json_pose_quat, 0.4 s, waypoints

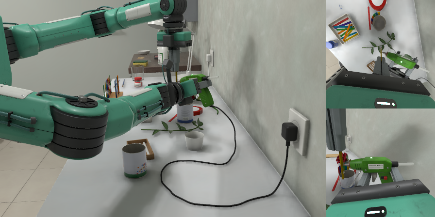R 735 241 182, 68 74 -3, 69 -62 37, 55. L 650 293 236, 0 0 -100, 84 -54 0, 1. Base. Camera 636 -801 438, -3 95 -30, 100 2 -4
{"right": {"position": [0.735, 0.241, 0.182], "rotation": [0.153, -0.590, -0.408, -0.680], "gripper": 0.055}, "left": {"position": [0.650, 0.293, 0.236], "rotation": [0.002, 0.878, 0.479, 0.000], "gripper": 0.001}, "base": [0.000, 0.000, 0.000]}

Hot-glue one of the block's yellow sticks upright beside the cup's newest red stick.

{"right": {"position": [0.735, 0.241, 0.181], "rotation": [0.154, -0.593, -0.405, -0.679], "gripper": 0.046}, "left": {"position": [0.650, 0.293, 0.228], "rotation": [0.000, 0.876, 0.482, 0.004], "gripper": 0.000}}
